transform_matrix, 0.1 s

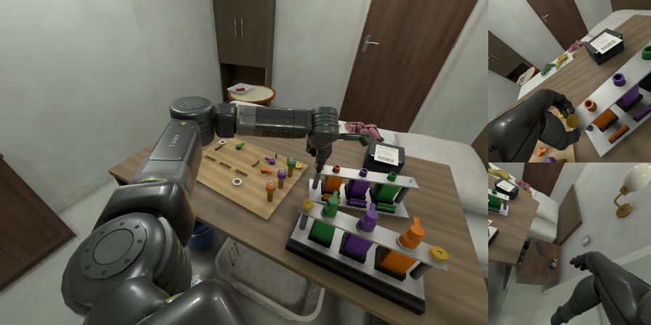R 364 -335 1191, 0 0 -100, 100 0 0, 96, tips 15 -12 123, 21 106 124, 4 106 125, -13 107 122, -28 104 102. L 556 351 968, 0 -1 -100, -87 -50 0, 31, tips 16 -24 124, 24 -72 126, 6 -68 125, -10 -40 59, -21 -41 53. Base. Head 54 37. Camera 60 70 1398, 45 65 -62, 81 -59 -3
right matrix: 0.000 1.000 -0.002 0.364 1.000 0.000 0.002 -0.335 0.002 -0.002 -1.000 1.191; gripper: 0.096; thumb: 0.015 -0.012 0.123; index: 0.021 0.106 0.124; middle: 0.004 0.106 0.125; ring: -0.013 0.107 0.122; little: -0.028 0.104 0.102
left matrix: 0.500 -0.866 0.001 0.556 -0.866 -0.500 -0.006 0.351 0.006 0.002 -1.000 0.968; gripper: 0.031; thumb: 0.016 -0.024 0.124; index: 0.024 -0.072 0.126; middle: 0.006 -0.068 0.125; ring: -0.010 -0.040 0.059; little: -0.021 -0.041 0.053
base: 0.000 0.000 0.000
head: 0.942 0.647

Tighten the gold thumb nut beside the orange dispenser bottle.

right matrix: 0.000 1.000 -0.002 0.364 1.000 0.000 0.003 -0.335 0.003 -0.002 -1.000 1.191
left matrix: 0.846 -0.533 -0.006 0.557 -0.533 -0.846 -0.002 0.352 -0.004 0.005 -1.000 0.968; middle: 0.006 -0.067 0.125
